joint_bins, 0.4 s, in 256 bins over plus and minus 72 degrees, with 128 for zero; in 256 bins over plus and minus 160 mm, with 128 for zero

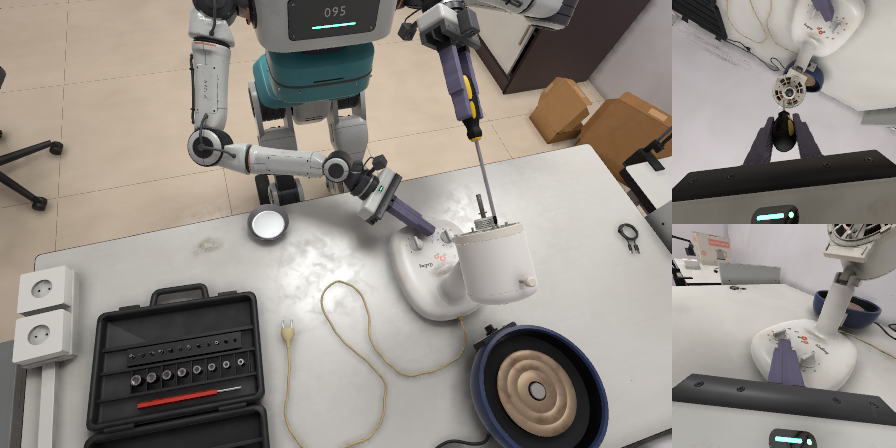R joints 46 18 -69 95 -165 32 36, 571 127 58, 64 70 -33, 74 -67 1, 0. L joints 106 38 -70 128 -128 101 114, 514 129 378, 91 0 -41, -23 82 -53, 33. Torso joints 246. Camera 903 -253 845, -44 19 -88, 28 96 7

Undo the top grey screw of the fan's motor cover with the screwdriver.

128 128 128 128 128 128 128 0 129 127 130 130 130 132 134 0 128
